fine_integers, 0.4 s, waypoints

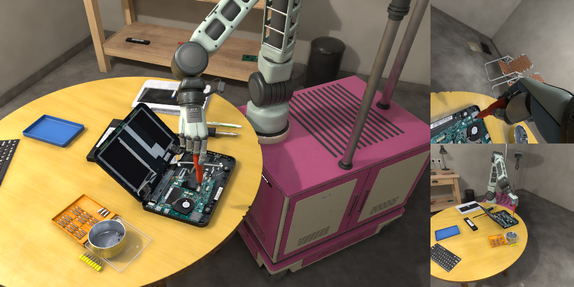R 689 279 945, 9 8 -99, 25 96 10, 3, tips 14 33 104, 16 62 108, 5 34 54, -8 32 49, -18 32 45. Camera 917 862 1523, -32 -68 -66, -91 42 0
68889,27938,94501,3985,30299,1424,273,1363,3271,10397,1593,6180,10786,491,3428,5391,-809,3179,4944,-1760,3201,4543

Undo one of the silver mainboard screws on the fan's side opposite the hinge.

69210,28046,94317,-1858,30744,1706,0,1480,4480,9948,1622,4766,10547,491,3429,5387,-831,3166,4973,-1715,3205,4541
